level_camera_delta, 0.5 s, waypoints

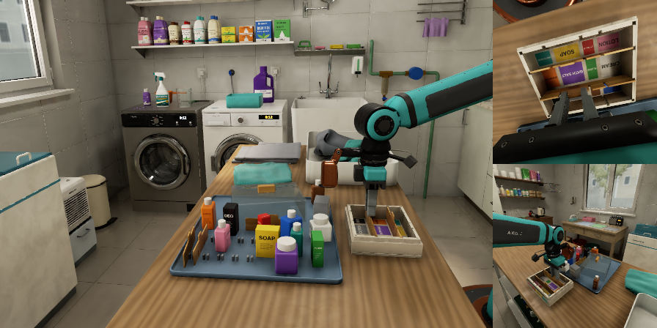R 303 406 915, 0 100 0, -17 0 -99, 23. Base. Camera 1293, -1 29 96, 100 3 0

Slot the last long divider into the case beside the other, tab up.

R500508500500500500490 B500500500
